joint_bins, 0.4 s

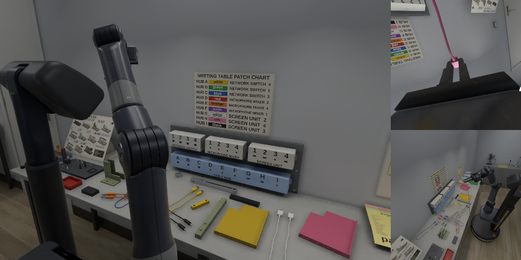R joints -58 13 27 -24 71 16, 391 364 625, 79 53 -30, -56 83 0, 16. Torso joints 337. Base. Camera -268 -271 640, 85 45 -29, 46 -89 -1

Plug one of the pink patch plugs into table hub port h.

128 128 128 128 128 128 0 128 128 128 128
